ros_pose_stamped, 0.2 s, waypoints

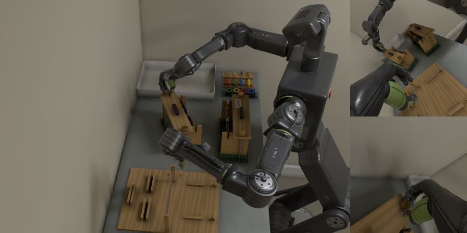R 588 -7 172, 0 0 -100, 92 -39 0, 16, tips 15 31 124, 24 62 125, 6 61 124, -10 40 63, -21 39 56. L 340 408 244, 0 1 -100, -20 98 1, 31, tips 15 -24 124, 23 -70 125, 6 -69 125, -10 -40 66, -21 -39 59. Base. Camera -61 1376 1390, 30 -68 -67, -92 -40 -1
right_pose: {position: {x: 0.5881, y: -0.0073, z: 0.1722}, orientation: {x: 0.833, y: 0.554, z: 0.000, w: 0.002}}
right_gripper: {position: 0.0156}
right_thumb: {thumb_x: 0.0151, thumb_y: 0.0311, thumb_z: 0.1237}
right_index: {index_x: 0.0240, index_y: 0.0624, index_z: 0.1248}
right_middle: {middle_x: 0.0059, middle_y: 0.0610, middle_z: 0.1242}
right_ring: {ring_x: -0.0097, ring_y: 0.0403, ring_z: 0.0627}
right_little: {little_x: -0.0208, little_y: 0.0394, little_z: 0.0563}
left_pose: {position: {x: 0.3400, y: 0.4079, z: 0.2440}, orientation: {x: -0.099, y: 0.995, z: 0.003, w: 0.001}}
left_gripper: {position: 0.0305}
left_thumb: {thumb_x: 0.0152, thumb_y: -0.0238, thumb_z: 0.1244}
left_index: {index_x: 0.0235, index_y: -0.0697, index_z: 0.1255}
left_middle: {middle_x: 0.0059, middle_y: -0.0689, middle_z: 0.1249}
left_ring: {ring_x: -0.0096, ring_y: -0.0397, ring_z: 0.0662}
left_little: {little_x: -0.0210, little_y: -0.0389, little_z: 0.0592}
base: {forward: 0.0000, left: 0.0000, turn_left: 0.000}

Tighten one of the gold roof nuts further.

right_pose: {position: {x: 0.5891, y: -0.0075, z: 0.1730}, orientation: {x: 0.833, y: 0.553, z: 0.001, w: 0.002}}
right_gripper: {position: 0.0008}
right_thumb: {thumb_x: 0.0196, thumb_y: 0.0675, thumb_z: 0.1063}
right_index: {index_x: 0.0209, index_y: 0.0434, index_z: 0.1173}
right_middle: {middle_x: 0.0050, middle_y: 0.0450, middle_z: 0.1167}
right_ring: {ring_x: -0.0097, ring_y: 0.0403, ring_z: 0.0604}
right_little: {little_x: -0.0205, little_y: 0.0400, little_z: 0.0542}
left_pose: {position: {x: 0.3403, y: 0.4080, z: 0.2439}, orientation: {x: -0.099, y: 0.995, z: 0.003, w: 0.000}}
left_thumb: {thumb_x: 0.0151, thumb_y: -0.0239, thumb_z: 0.1244}
left_index: {index_x: 0.0234, index_y: -0.0697, index_z: 0.1255}
left_middle: {middle_x: 0.0058, middle_y: -0.0689, middle_z: 0.1249}
left_ring: {ring_x: -0.0096, ring_y: -0.0397, ring_z: 0.0664}
left_little: {little_x: -0.0208, little_y: -0.0389, little_z: 0.0584}
base: {forward: 0.0002, left: 0.0001, turn_left: 0.000}
